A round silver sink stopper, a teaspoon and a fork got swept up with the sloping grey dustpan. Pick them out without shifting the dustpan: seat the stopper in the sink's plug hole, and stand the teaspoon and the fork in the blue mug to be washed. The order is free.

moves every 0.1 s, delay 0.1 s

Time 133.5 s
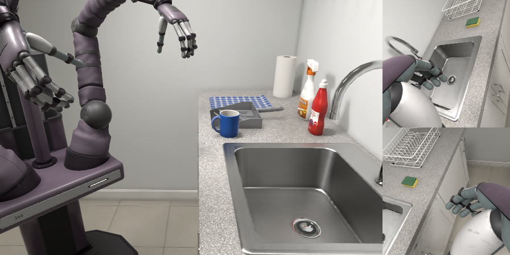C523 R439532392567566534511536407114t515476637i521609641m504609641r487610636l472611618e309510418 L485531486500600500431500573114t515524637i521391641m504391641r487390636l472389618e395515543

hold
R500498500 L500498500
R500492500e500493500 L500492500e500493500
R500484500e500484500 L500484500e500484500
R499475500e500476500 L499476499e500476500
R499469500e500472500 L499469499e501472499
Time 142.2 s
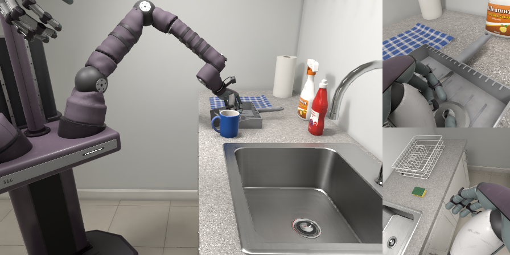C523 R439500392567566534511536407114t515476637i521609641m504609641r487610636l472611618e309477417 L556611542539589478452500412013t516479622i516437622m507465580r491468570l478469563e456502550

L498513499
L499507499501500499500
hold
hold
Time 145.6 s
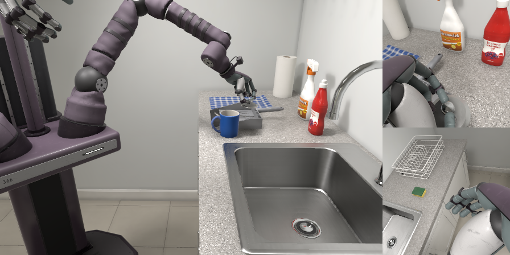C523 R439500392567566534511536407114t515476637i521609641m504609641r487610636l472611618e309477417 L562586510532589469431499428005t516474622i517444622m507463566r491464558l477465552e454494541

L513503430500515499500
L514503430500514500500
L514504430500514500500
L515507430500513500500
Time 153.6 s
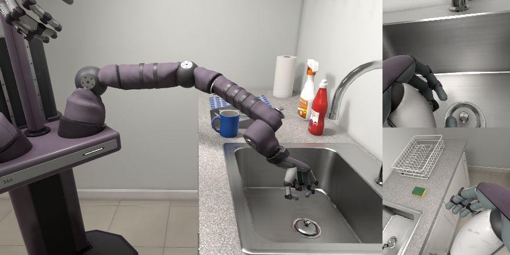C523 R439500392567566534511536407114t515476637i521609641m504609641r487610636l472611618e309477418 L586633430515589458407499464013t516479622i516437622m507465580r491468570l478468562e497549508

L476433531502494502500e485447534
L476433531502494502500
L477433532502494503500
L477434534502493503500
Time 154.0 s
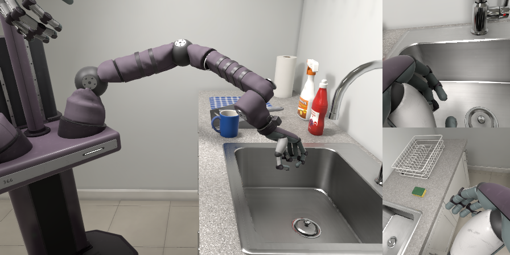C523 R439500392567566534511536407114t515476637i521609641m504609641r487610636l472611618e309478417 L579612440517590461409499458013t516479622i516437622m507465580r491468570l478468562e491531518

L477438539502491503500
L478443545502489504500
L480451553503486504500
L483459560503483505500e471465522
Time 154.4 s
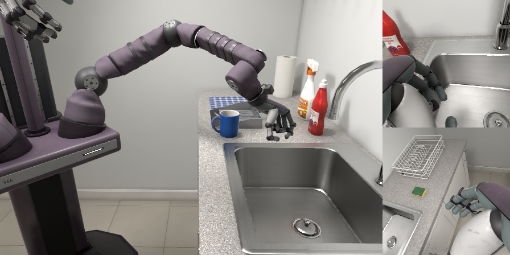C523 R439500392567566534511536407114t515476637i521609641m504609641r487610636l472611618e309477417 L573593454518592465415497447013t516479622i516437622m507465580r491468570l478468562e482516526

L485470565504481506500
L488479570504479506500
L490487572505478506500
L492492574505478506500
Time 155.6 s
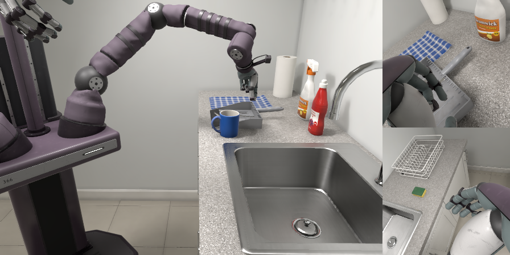C523 R439500392567566534511536407114t515476637i521609641m504609641r487610636l472611618e309477417 L566584525516598493473497404013t516479622i516437622m507465580r491468570l478468562e468504538

L494502573505477506500
L494508572505478506500
L494518568505480505500
L494529563504482505500
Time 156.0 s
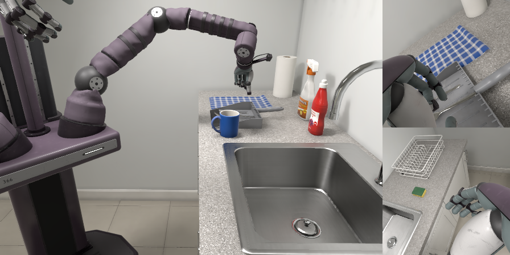C523 R439500392567566534511536407114t515476637i521609641m504609641r487610636l472611618e309477417 L564586549510599501498501400013t516479622i516437622m507465580r491468570l478468562e470509541

L495538554504485503500
L496543545503488503500
L497543535502492502500
L497540528502494501500
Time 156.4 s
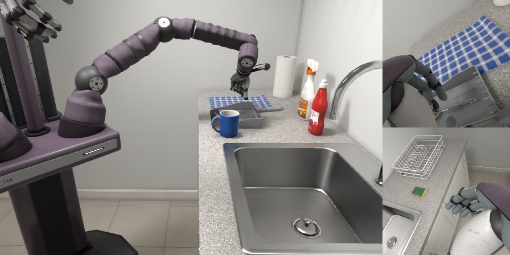C523 R439500392567566534511536407114t515476637i521609641m504609641r487610636l472611618e309477418 L563600565505600505513505401013t516479622i516437622m507465580r491468570l478468562e475519544

L497535522502495501500
L498529517
L498518511501498500500
L498509505
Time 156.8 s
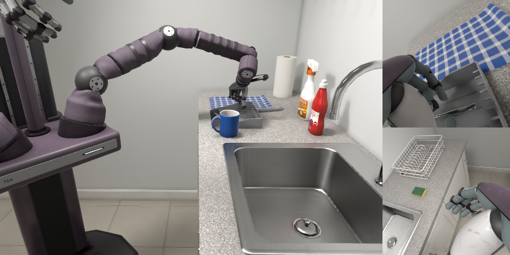C523 R439500392567566534511536407114t515476637i521609641m504609641r487610636l472611618e309477418 L563609571504600507517506402013t516479622i516437622m507465580r491468570l478468562e477525546

hold
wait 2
Lt500499500i500501500
L499500500500499500500
L499502501500498500500t500495499i501504499m500500498r500500498l500500499
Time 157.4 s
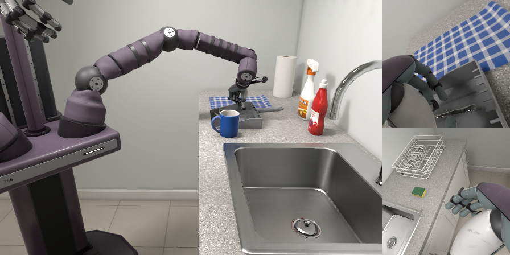C523 R439500392567566534511536407114t515476637i521609641m504609641r487610636l472611618e309477418 L562611572504600507518506402012t516479622i516438622m507465580r491468570l478468562e478526546

L498504502500497500500t500499500i500501500m499500500r501500500l500500501
L498506502500497500500t500496499i500504498m500500498r500500498l500500499
L498506502500497500500t500501500i500501500m500500501r500500501l500500501
L498507501t500497499i500504499m500500499r500500499l500500499
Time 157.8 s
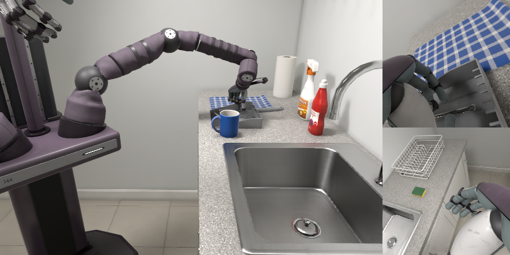C523 R439500392567566534511536407114t515476637i521609641m504609641r487610636l472611618e309477418 L562613573504600507521506402007t516475621i516441621m507465578r491468569l478468562e479528546

L498506501500498500500t500501500i500500501m500500502r500500501l500500501
L498506501t500498501i500501501r500500501
L499506501t500499500i500502500m500499501r500500501l500500501
L499507500500499500500t500499501i500501501m500499501
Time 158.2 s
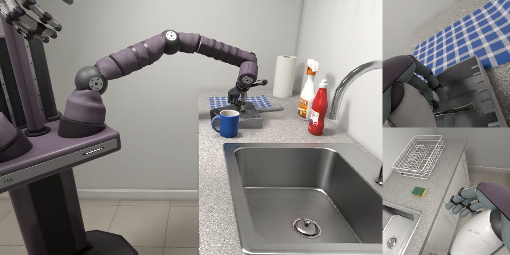C523 R439500392567566534511536407114t515476637i521609641m504609641r487610636l472611618e309477418 L562615573504600507522506403006t516474621i516442622m507465579r491468570l478468563e479529546

L499507500t500498499i500503499m500500499r500500499l500500499
L499507500t500500501i500499500m500500501r500500501l500501500
L499506500r500500501l500501500
L499506500i500499500r500500501l500500501
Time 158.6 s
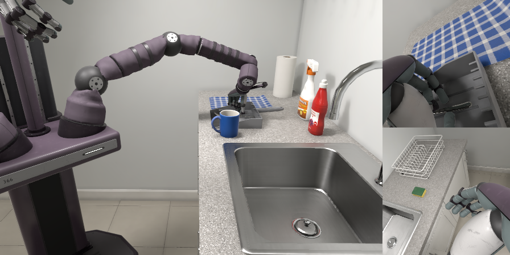C523 R439500392567566534511536407114t515476637i521609641m504609641r487610636l472611618e309477418 L562618573504600507523506403005t516473622i516442623m507465580r491468570l478469563e480531546

L498506499t500501500l500499500
L498506500e500507504
L499499500e500501500
hold
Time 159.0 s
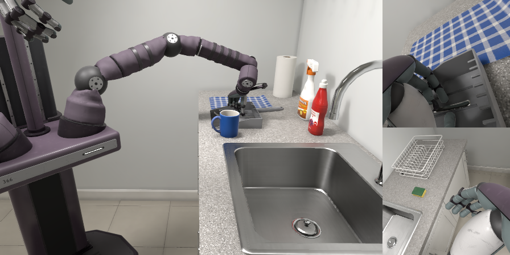C523 R439500392567566534511536407114t515476637i521609641m504609641r487610636l472611618e309477417 L562619573504600507523506403005t516474622i516442622m507465580r491468570l478468563e480532547

Lt500501500
hold
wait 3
L498499499t501498500i500502500
Lt501495500i501505500
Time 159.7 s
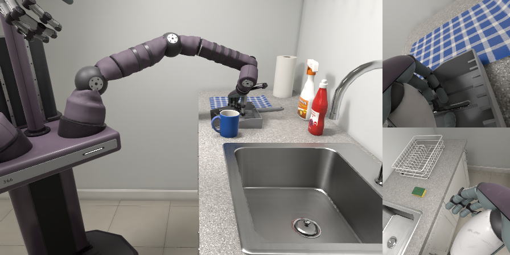C523 R439500392567566534511536407114t515476637i521609641m504609641r487610636l472611618e309477417 L562618573504600507523506403005t516474621i516442622m507465580r491468570l478468563e480532546

Li500505500
Li500505500
Li500505500
Lt500499500i501505500
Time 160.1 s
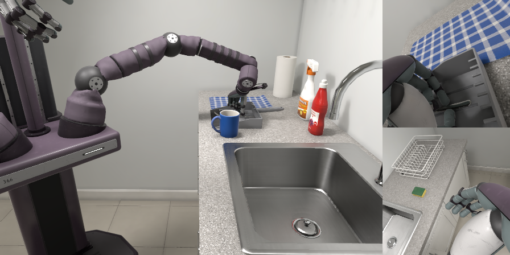C523 R439500392567566534511536407114t515476637i521609641m504609641r487610636l472611618e309477418 L562619573504600507523506403000t517469621i517447623m507465580r491468570l478468563e480531546

Lt499503500i500505500
Lt499501500i500501499r500500499
L499500500t500497499i500502498m500500497r500499497l500500497
Lt501495499i501504498m500500496r500500496
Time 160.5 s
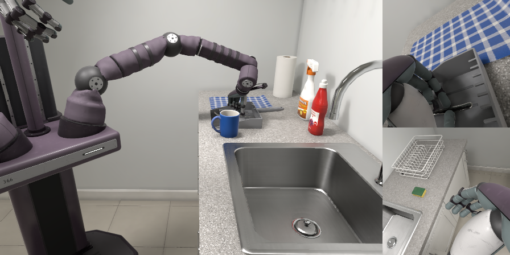C523 R439500392567566534511536407114t515476637i521609641m504609641r487610636l472611618e309477418 L562619573504600507523506403000t516470622i517450622m507465579r491468569l478468562e480531546

L499501500m500500496r500500496l500500497
Lm500500496r500500496l500499497
Lm500500496r500499496l500499497
L499501500t500496498m500500496r500499497l500499497
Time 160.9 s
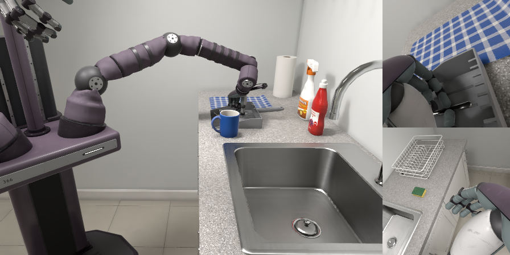C523 R439500392567566534511536407114t515476637i521609641m504609641r487610636l472611618e309477417 L562619573504600507523506403000t517470622i518451622m507465574r491467564l478467557e480532546

Lm500500496r500499497l500499497
hold
Lm500499497r500499498l500499498
hold
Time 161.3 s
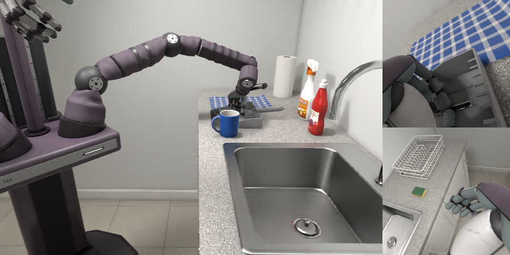C523 R439500392567566534511536407114t515476637i521609641m504609641r487610636l472611618e309477417 L562619573504600507523506403000t516469621i518451623m507465569r491466561l478466554e480532546

Lm500498498r499498498
hold
hold
L499496500
L498492500
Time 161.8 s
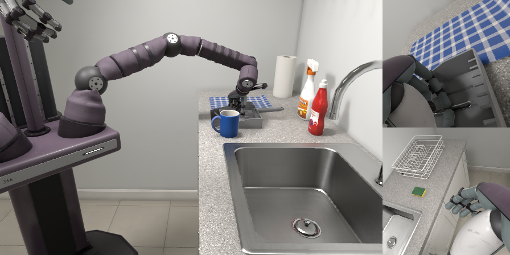C523 R439500392567566534511536407114t515476637i521609641m504609641r487610636l472611618e309477417 L562619573504600507523506403000t516469621i518451623m507463567r490464559l478466554e480532546

L498485500
L497478499
L495472498500499498500
L492468498501499497500
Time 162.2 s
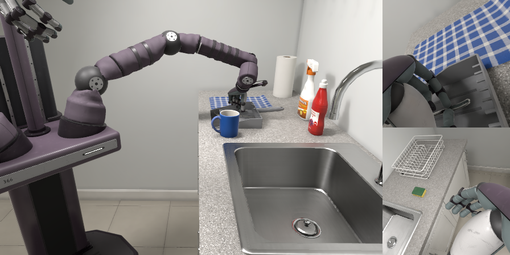C523 R439500392567566534511536407114t515476637i521609641m504609641r487610636l472611618e309477418 L562613573504600507523506403000t516469621i518451623m507463567r490464559l478466554e479528546

L489463497501498495500
L486458495502497493500
L486452490503495490500
L486448485504494487500
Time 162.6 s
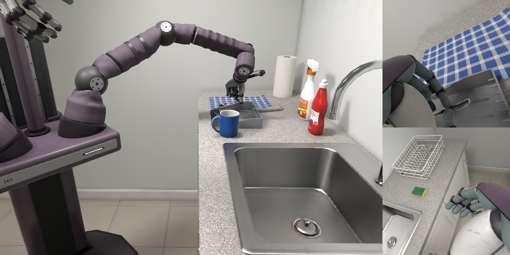C523 R439500392567566534511536407114t515476637i521609641m504609641r487610636l472611618e309477417 L558601572511599510527507404000t516469621i518451623m507463567r490464559l478466554e473517546

L487443480506493484500
L487441475506492482500
L486442467507491481500
L485446459507491480500
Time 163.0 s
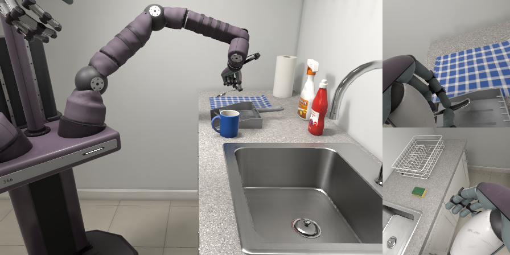C523 R439500392567566534511536407114t515476637i521609641m504609641r487610636l472611618e309477417 L556585566526595517534507406000t516469621i518451623m507463567r490464559l478466554e466505542

L483455451507491481500
L482464446506492482500
L482475443505493485500e489482481
L482483443504494487500e495490485
